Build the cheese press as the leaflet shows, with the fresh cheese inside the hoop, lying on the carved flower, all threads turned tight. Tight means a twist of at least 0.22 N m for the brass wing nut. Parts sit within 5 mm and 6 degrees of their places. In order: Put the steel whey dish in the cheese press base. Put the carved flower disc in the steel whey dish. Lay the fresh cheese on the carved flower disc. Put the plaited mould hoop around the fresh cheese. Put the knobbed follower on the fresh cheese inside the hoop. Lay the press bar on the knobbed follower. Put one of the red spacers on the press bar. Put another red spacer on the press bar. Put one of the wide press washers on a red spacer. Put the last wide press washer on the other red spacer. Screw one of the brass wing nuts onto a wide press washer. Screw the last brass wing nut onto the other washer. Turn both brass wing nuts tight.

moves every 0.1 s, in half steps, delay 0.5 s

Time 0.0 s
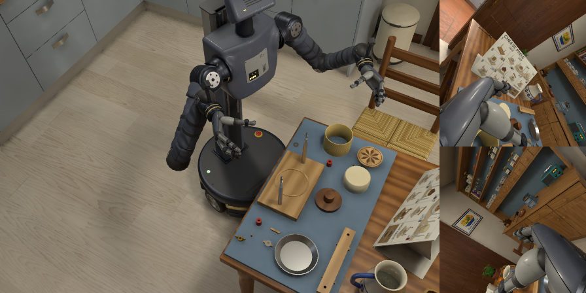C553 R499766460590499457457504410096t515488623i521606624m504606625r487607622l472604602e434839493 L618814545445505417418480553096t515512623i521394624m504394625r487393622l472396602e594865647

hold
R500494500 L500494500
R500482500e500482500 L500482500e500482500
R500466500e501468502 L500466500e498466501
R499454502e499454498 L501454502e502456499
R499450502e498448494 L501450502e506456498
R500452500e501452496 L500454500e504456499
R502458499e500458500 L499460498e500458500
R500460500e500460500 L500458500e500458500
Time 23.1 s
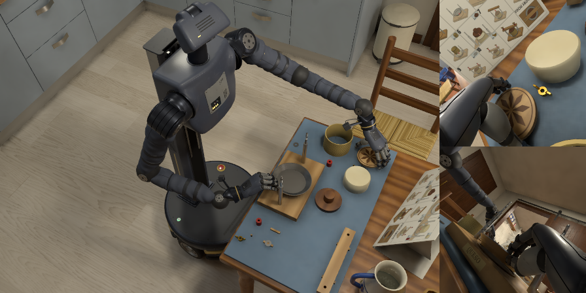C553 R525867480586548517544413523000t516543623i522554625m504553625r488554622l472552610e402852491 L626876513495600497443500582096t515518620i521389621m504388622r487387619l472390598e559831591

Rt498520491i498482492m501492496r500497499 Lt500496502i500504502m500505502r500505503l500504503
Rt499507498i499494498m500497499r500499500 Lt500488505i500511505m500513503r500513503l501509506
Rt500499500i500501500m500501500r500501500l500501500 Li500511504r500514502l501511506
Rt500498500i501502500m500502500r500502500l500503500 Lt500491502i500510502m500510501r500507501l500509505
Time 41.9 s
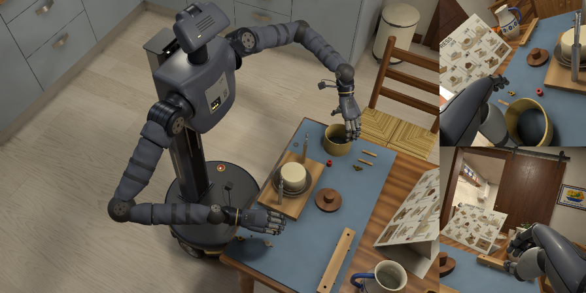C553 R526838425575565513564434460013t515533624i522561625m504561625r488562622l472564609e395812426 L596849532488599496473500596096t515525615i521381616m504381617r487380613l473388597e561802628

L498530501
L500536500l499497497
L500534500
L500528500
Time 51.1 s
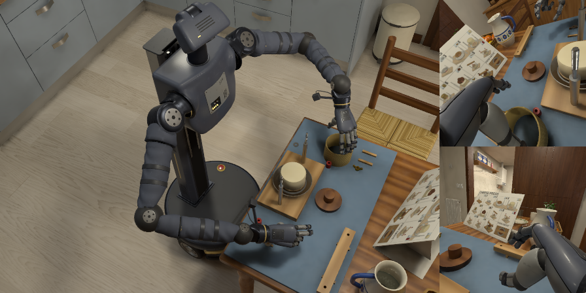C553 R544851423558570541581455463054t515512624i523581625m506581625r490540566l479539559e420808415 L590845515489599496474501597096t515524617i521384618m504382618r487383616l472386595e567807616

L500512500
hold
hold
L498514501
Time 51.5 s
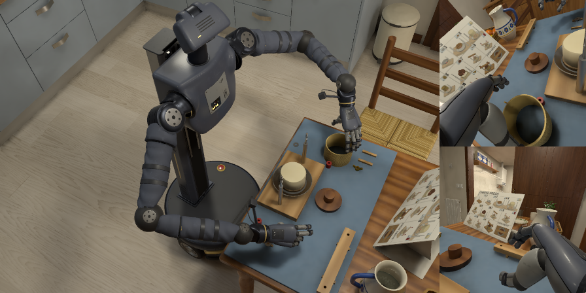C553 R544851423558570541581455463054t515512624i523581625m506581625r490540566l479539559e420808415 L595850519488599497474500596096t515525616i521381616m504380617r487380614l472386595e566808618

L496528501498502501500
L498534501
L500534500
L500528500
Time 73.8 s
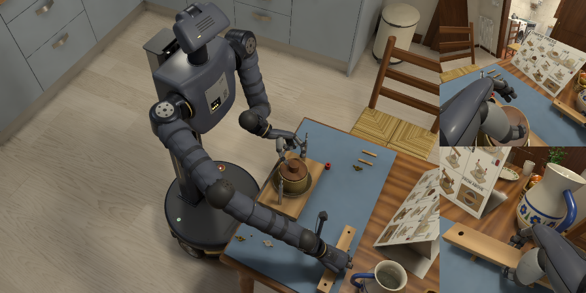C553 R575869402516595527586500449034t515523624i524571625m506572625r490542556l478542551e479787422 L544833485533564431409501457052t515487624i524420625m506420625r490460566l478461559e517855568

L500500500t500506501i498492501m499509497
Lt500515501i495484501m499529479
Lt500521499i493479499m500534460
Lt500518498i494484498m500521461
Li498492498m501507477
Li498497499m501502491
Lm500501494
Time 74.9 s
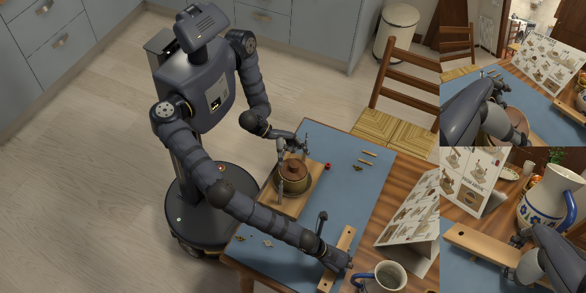C553 R575869402516595527586500449034t515523624i524571625m506572625r490542556l478542551e479787422 L544833485533564431409501457071t515512623i517395624m506456580r490460566l478461559e517855568

R498458513 L547448482504530499500t500488500i500508499
R493434527501500502500e483436484 L557446483504534499500t500486500i500510500e565474493
R488420545503500503500e474428483 L566452489504536499500t500487500i500511500e578470508
R481418562505500503500e468426484 L568472505504538499500t500489500i500511500e577472542
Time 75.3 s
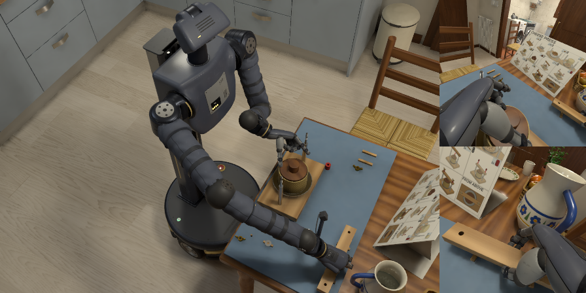C553 R575869402516595527586500449034t515523624i524571625m506572625r490542556l478542551e479787422 L545831485531564430408501460062t515505624i515400626m506456574r490460566l478461559e519854566

R476424574506498505500e465434488 L568502524504538499500t500493500i500511500e560482580
R472432581506498507500e465452488 L560528539504538499500t500499500i500505500
R471438586e462470486 L547544546504538501500t500498500i500505500
R470442588503500503500e466474489 L537554547502536501500t500498499i500504499
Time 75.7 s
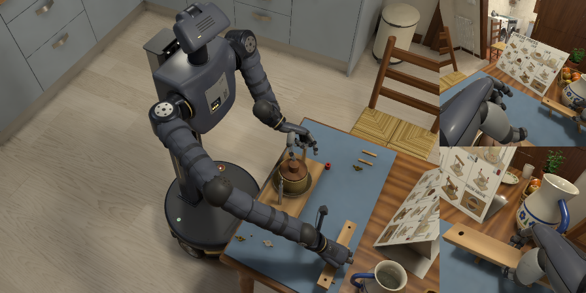C553 R574859406515595527586501449034t515523624i524571625m506572625r490542556l478542551e475774419 L555820480515566427402502482037t515487625i515414626m506456574r490460566l478461559e533849565

R469446591502500501500 L532560545502536499500t501489498i501512498m500500498r500500498l501500498
R467448593500500500500 L528562544504538499500t500497499i500504499m500500499r500501500l501500500
R467450593498500499500 L527562542504538499500t500492499i500508499m500500498r500500498l501499499
R465454594498500499500 L526564538504536499500t499505501i499495501m500500501r500500501l500500501
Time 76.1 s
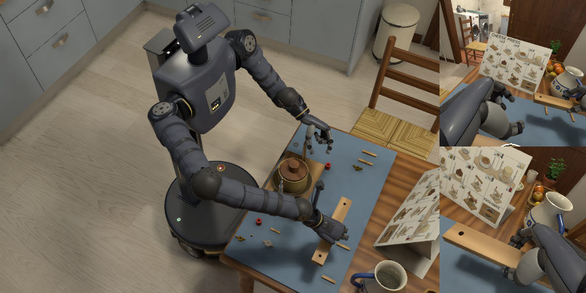C553 R569843423512594531586505450034t515523624i524571625m506572625r490542556l478542551e468762416 L568822486494569428401503512024t515480625i515425626m506456574r490460566l478461559e542846586

R464456594498498499500e499466511 L525568534504536499500
R463458593497498497500t504532489m500484495r500501500e504464513 L523568529504538501500m500500502
R461462593497500497500e511468517 L524570524504538501500
R459466594498500499500e516470520 L524570516504536499500
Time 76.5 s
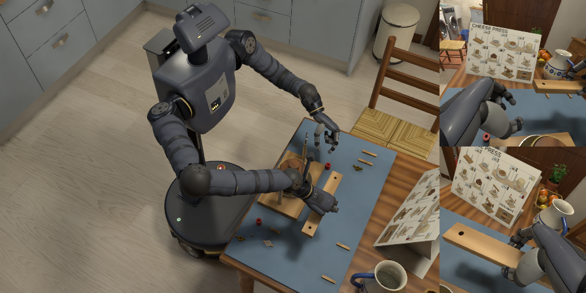C553 R562831443512594530586505449034t515523624i524571625m506572625r490542556l478542551e463754416 L574835496474571435408503540013t516473623i516433624m506457573r490460565l479461559e544840608

R457470592e521472523 L522570510504534499500
R461484579e522480518 L518562503502530499500
R472504554e524492516 L508552500499520498500
R486510529500500500500t503531490m499485495 L502536499501510498500
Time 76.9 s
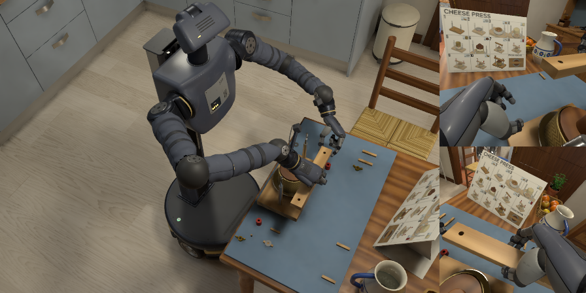C553 R554821463515595528586501449034t515523624i524571625m506572625r490543556l478542551e464747419 L579850503457573447423501564019t515477624i515429625m506457574r490460566l479461559e548832616

R493506511 L500516500
hold
hold
hold
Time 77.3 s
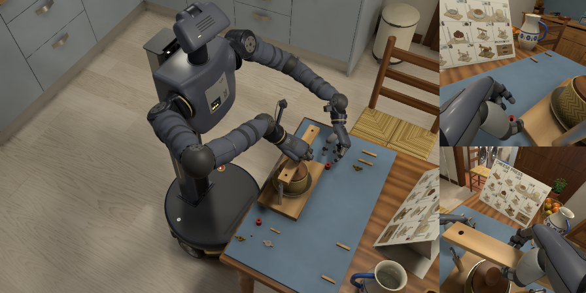C553 R545817482516595527586500449034t516522624i524571625m507571625r490543556l478542551e469743423 L583865505446574460441500580020t515478624i515429625m506457574r490460566l479461559e550834610

R499508498501498502500 L502516499501498502500
R498516499499496502500 L502532499
R498518499 L500532500
R499516498 L500524500
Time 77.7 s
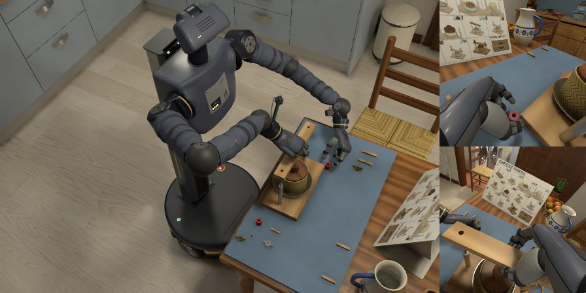C553 R544818484516595526586500449034t516522624i524571625m506571625r490543556l478542551e470743423 L583868505446575462443500582020t515478624i515429625m506457574r490460566l479461559e550834609

R500518500 L498514501
R498524501
R498532501
R500538500e517526501
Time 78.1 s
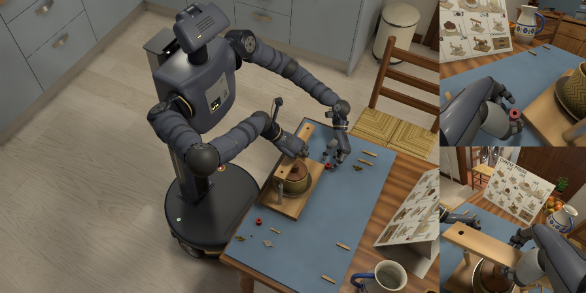C553 R544820484514595526587501450034t516522624i524571625m506572625r490543556l478542551e470744423 L584872505445574461442500582020t515478624i515429625m506457574r490460566l479461559e550835608

R500542500e517524501
R500540500e515526500
R500532500e510524497
R498522501e505518496 L500500500
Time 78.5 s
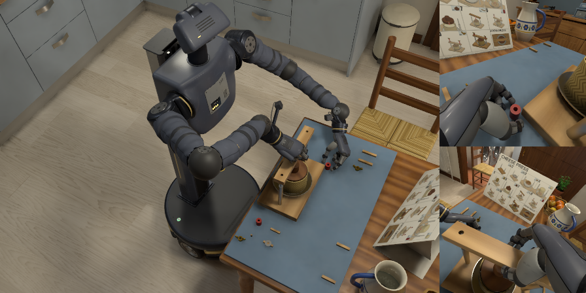C553 R544825484514595526587501451034t516522624i524571625m506571625r490543556l478542551e472749422 L584875505445574461442500582020t515478624i515429625m506457574r490460566l479461559e549836607

R498512501e504510499
hold
hold
hold
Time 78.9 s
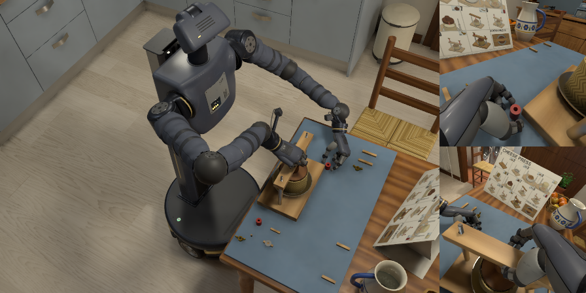C553 R544834484514595526587501451034t516522624i524571625m506571625r490543556l478542551e475754422 L584875505445574461442500582020t515478624i515429625m506457574r490460566l479461559e549836607

Rt501516497i499492499m500492498 Lt500491500i500508500
Rt499500500i500499500m500499500 Lt500498500i500502500
Rt500499500i500501500m500501500 Lt501493499i501507499m500500498r500500499l500500499
Rt500498500i500503500m500503500 Lt500496500i500505500m500499500r500500501l501500500
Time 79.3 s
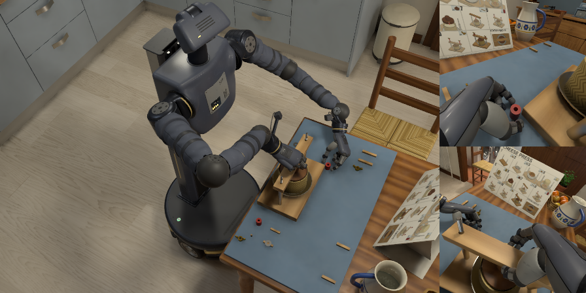C553 R544837484514595526587501451034t516522624i524571625m506571625r490543556l478542551e476756422 L584876505445574461442500582020t515478624i515429625m506457574r490460566l479461559e549836607

Rt500497500i500504500m500504500 Lt500497500i500504500m500500501r500500501
Rt500492500i500508500m500507500r500499502l500499501 Lt500502500i499499500m500500501l500500501
Rt500493500i500505500r500498504l501497503 Lt500496499i500504499m500500499r500500499l500500499
Rt500496500r500499503l500499504 Lt501490497i501509497m500500497r500500497l500500498
Rr500499506l500499503 Lt501486496i502514496m500500497l501500497
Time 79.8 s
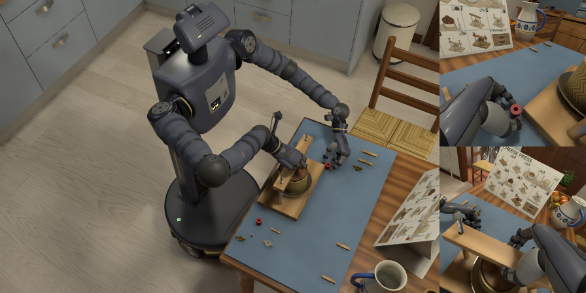C553 R544837484514595526587501451038t516520625i524573626m506573626r490543556l478542551e476756422 L584876505445574461442500582011t515471624i516435625m506457573r490460565l478461559e549836607

Rl501499505 Lm500500497r500500497
Rr500499505 Lm500500497r500500497l501499497
Rt499501500l501500503 Lm500500497r500500497
Lm500500497r500500497l500500498
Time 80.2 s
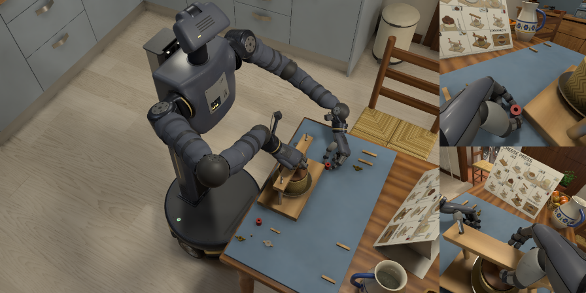C553 R544837484514595526587501451052t516513625i524580626m507580626r490541559l478540553e476756422 L584876505445574461442500582009t515470624i515437625m506456574r490460566l479461559e549836607

Rl500500501 Lm500500497r500500497l500500498
hold
R500492500 L500492500m500500497r500499498l500499498
R500476500 L500482500
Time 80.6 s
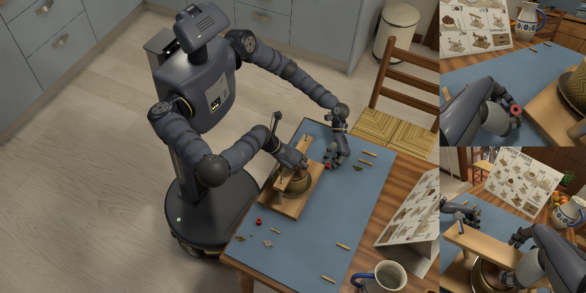C553 R544837484514595526587501451053t516513625i524580626m507580626r490540565l479539558e476756422 L584876505445574461442500582007t515469624i515438625m507456570r490460562l479460555e549836607

R500466500 L500476500
R500466500 L500474500m500499498r500499499l500499499
R500476500 L500480500
R500490500
Lr499499499
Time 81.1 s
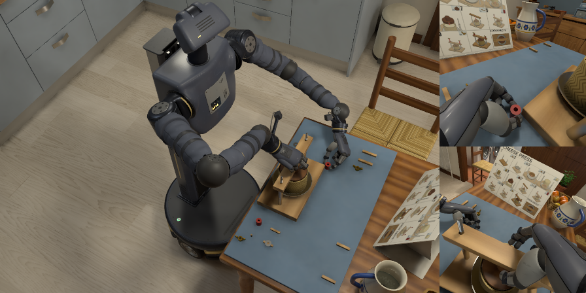C553 R544835484514595526587501451052t515513625i524580626m507580626r490540566l479539559e475754422 L584874505445574461442500582007t515469624i515438625m507456565r490460558l479460552e549836608

hold
hold
Rt500499500i499502500m500499499
Rt500494501i498508501m499489495
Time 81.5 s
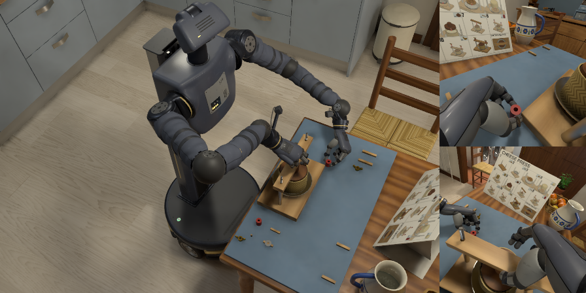C553 R544829484514595526587501451052t515513625i524580626m507580626r490540566l479539559e473751422 L584870506445574461442500582008t515469624i515438625m507455563r490459557l478459551e550835609

Rt500485501i495517501m498473480
Rt500479499i494521499m499468463
Rt501482498i494516497m501479459
Rm501491472
Rt500496499
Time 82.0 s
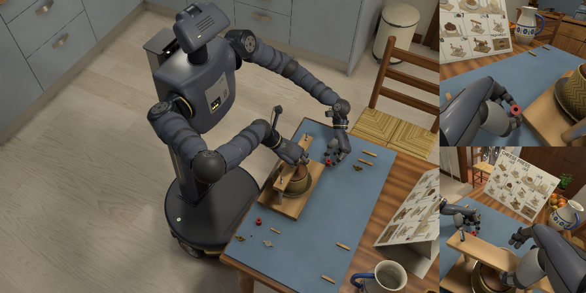C553 R544829484514595526587501451054t515511625i523583626m506577624r490540566l479539559e473751422 L584870505445574461442500582008t515469624i515438625m507455563r490458556l478459551e550835608

Rm500499496
hold
hold
hold
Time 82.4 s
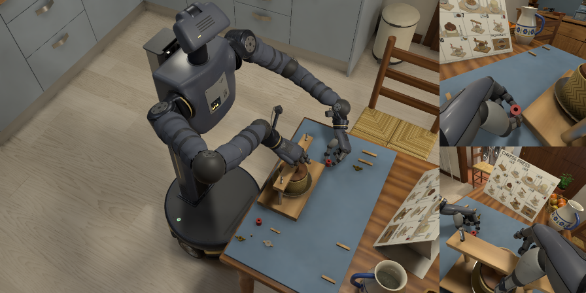C553 R544829484514595526587501451071t515489623i516605624m506544579r490540566l479539559e473751422 L584870505445574461442500582008t515469624i515438625m507455563r490458556l478459551e550835608

hold
R491476490501504498500t500508502i499486502e480480496 L500474500
R481454479503508495500t500511502i499483502e457470488 L500446500
R470448455507512494500t500514501i500485501e425478474 L496422501
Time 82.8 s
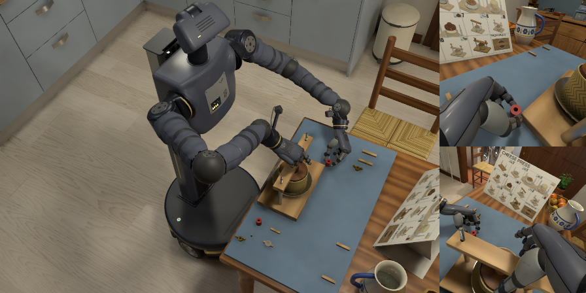C553 R544829484514595526587501451072t515488623i516606624m506544575r490540566l479539559e473751422 L584870505445574461442500582008t515469624i515438625m507455563r490458556l478459551e550835608

R462452430508514491500t500510500i500489500e399494463 L490408501
R461470411508516491500t500509500i500489500e387512459 L484402503
R465488404508516491500t500510500i500489500e387528465 L476402505
R466504402507518489500t500510500i500489500e389538473 L469406509
R467514403507518489500t500508500i500494500 L464410511
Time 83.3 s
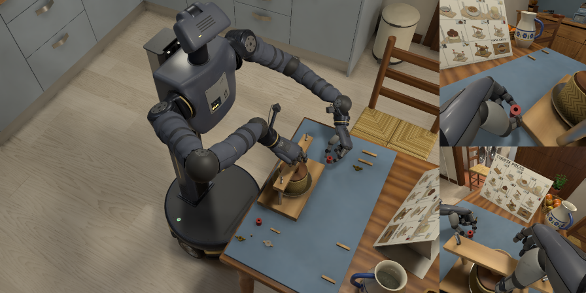C553 R540821478519594528584499446052t515499625i515589626m506544575r490540566l479539559e464747419 L584860506445574461442500581008t515469624i515438625m507455563r490458556l478459551e552832610

R465528410507516489500t500509500i500496500 L455412511
R462542415509518489500t500500499e408574494 L447416510
R458560431510518491500t500502499i500493499m500500499e421574501 L439426504
R455576449508518491500t500503500i500499500m501500500e433566506 L437440500
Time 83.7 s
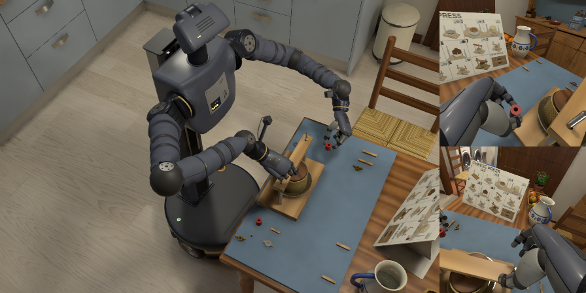C553 R533818458530591530576497435033t515512625i515576626m506543575r490540566l479539559e439752411 L578838507446575461442500581008t515469624i515438625m507455563r490458556l478459551e557825615

R455586474508520491500t500505500e456556507 L449468498
R457592496510520491500t500501500i500501500e474546504 L466494500
R460594514510518491500t500502500i500501500 L484504501
R463594522510518491500m499500500 L496502499
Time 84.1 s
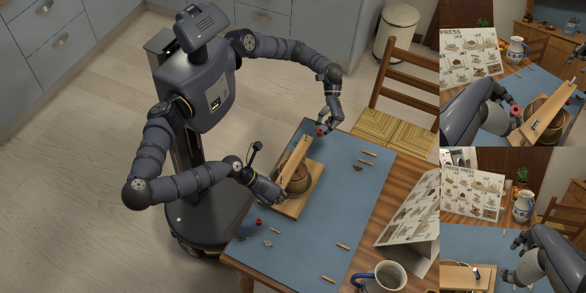C553 R525827439541586532567496426025t515517624i515571626m506543574r490540566l479539559e418767409 L567820509446575461442500581008t515469624i515438625m507455563r490458556l478459551e559818618

R464592525510518491500t500502500e503558503
R469586528508518491500e506568507
R475570522506514492500
R485552513
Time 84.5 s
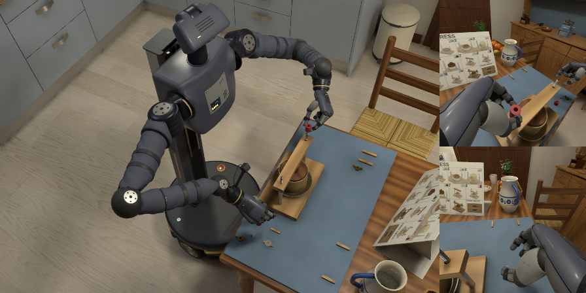C553 R515847437551580531555498416022t515520624i515571626m507543574r490540566l479539559e411778410 L559816508445574461442500581008t515469624i515438625m507455563r490458556l478459551e560818618

R493526506502502499500
R499508502
hold
hold
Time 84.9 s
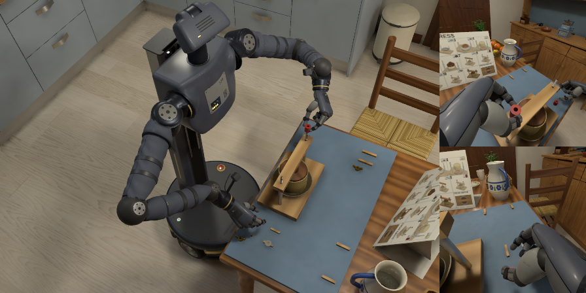C553 R509865442560575529544500410020t515522624i515572626m506543574r490540566l479539559e412791412 L558816508445574461442500582008t515469624i515438625m507455563r490458556l478459551e560818618

R501516502498500501500 L498510501499500498500
R501532502e506526505 L498522501
R498534501e502528508 L500522500499500498500
R498526501e502520506 L500516500
R500514500 L500518500
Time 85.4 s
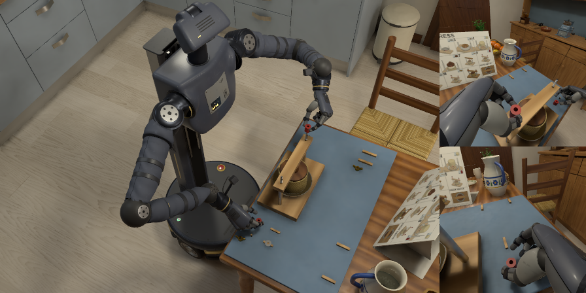C553 R508868443560574529543500410020t515522624i515572626m506543574r490540566l479539559e413793412 L559816508445574461442500582008t515469624i515438625m507455563r490458556l478459551e560818618

L501526502
L500534500
L500536500
L500532500
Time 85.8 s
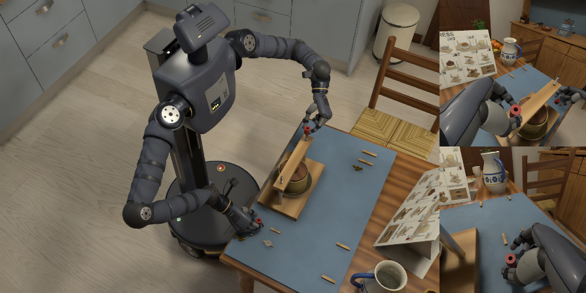C553 R508874443560575528543500410020t515522624i515572626m506543574r490540566l479539559e414797412 L558819508446575461442501582008t515469624i515438625m507455563r490458556l478459551e558819619

L500524500
L498514501
hold
hold
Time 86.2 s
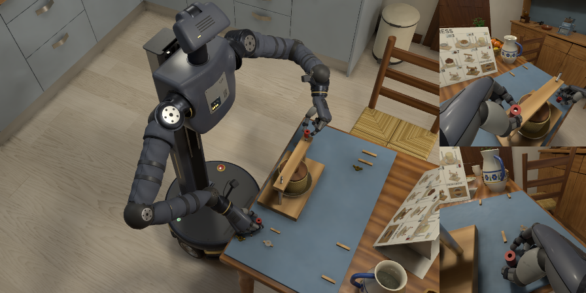C553 R508876444560575528543500410020t515522624i515572626m506543574r490540566l479539559e414798413 L559825508446575461442501582008t515469624i515438625m507455563r490458556l478459551e556821620

hold
Rt500508500i500491500 Lt500494498i501506498
Rt500502500i500497500 Lt499500500i500501500
Rt500507499i500492498m500500499r500500499l500500499 Lt500501500i500498500
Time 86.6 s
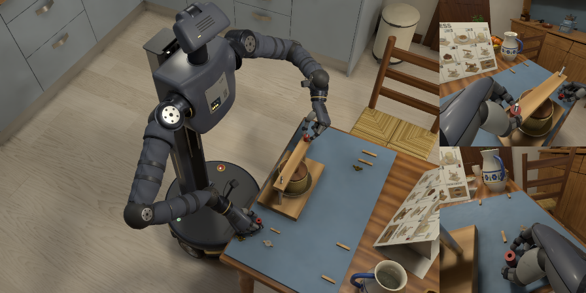C553 R508876443560575528543500410020t515522624i515572626m506543574r490540566l479539559e414798413 L558831508446575461442501582008t515469624i515438625m507455563r490458556l478459551e554822621

Rt500504500i500494500m500501500r499500500l500500501 Lt500502500i500497500
Ri500496500r500500501 Lt500503500i500496500
Rt500503500i500497500m500500501l500500501 Lt500505500i500495500m500500502r500501502l500501501
Rt500503499i500496499m500500499r500501500l500500499 Li500496500m500501507r500501504l500501504
Rt501509497i501491497m500500497r500500497l500500497 Li500497500m500502507l500501503
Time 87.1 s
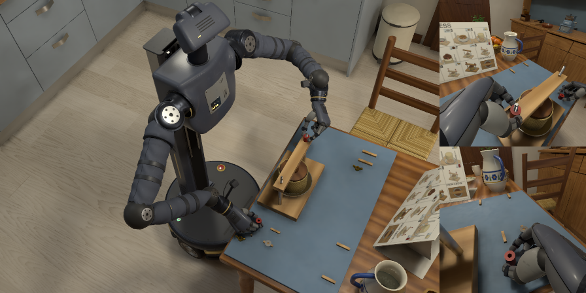C553 R508876443560575528543500410013t515527624i516566625m506543574r490540566l479539559e414798413 L558830508446575461442501582010t515471624i515437625m507455563r490458556l478459551e554822621

Rt501513496i502487495l501500497 Lm500501507r500501506l501501505
Rm500500497r500500497l501501497 Lm500500502l501501504
Rt501513496i502487496m500500497r500500497l501501497 Lm500500502r500500504l501501504
Rt501514496m500500497r500500497 Lm499500502r500500502
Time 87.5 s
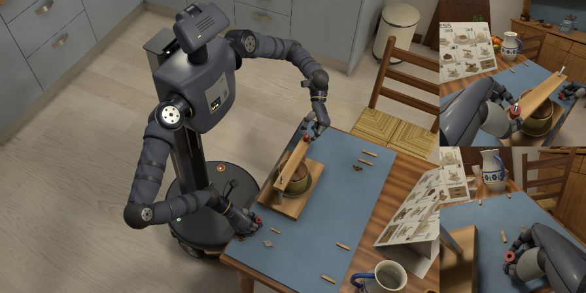C553 R508876443560575528543500410008t515530624i515563626m506544574r490540566l479539560e414798413 L558830508446575461442501582017t515475624i515432625m507455566r490459558l478459553e554822621

Rm500500497r500500497l500500498
Lm500500502r500500501
Rm500500497r500501497l500500498
Lt500502501i499498501
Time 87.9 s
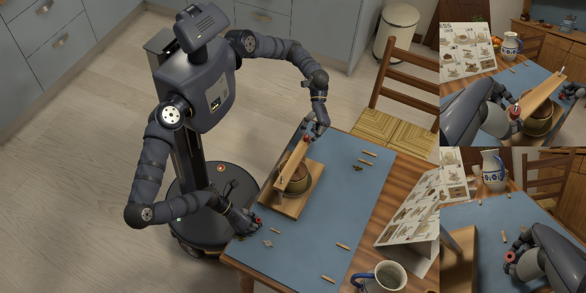C553 R508876443560575528543500410007t515531624i516561625m506544570r490540562l479540556e414798413 L558830508446575461442501582018t515476624i515430625m507457571r490460564l479461558e554822621

Rm500500497l500501498 Lt500509502i499489502
Rm500500497r499501498 Lt500521502i499479501
Lt500529499i500471498
Lt500526497i501477497
Rm500501499r500502499l500501499
hold
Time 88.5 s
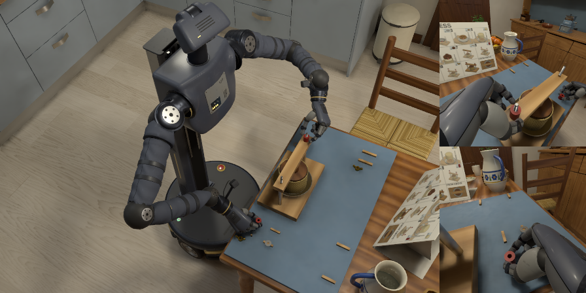C553 R508876443560575528543500410007t515531624i516561625m506544566r490541558l479540553e414798413 L558830508446575461442501582020t515478624i515428626m507457574r490460566l479461559e554822621

hold
hold
hold
hold
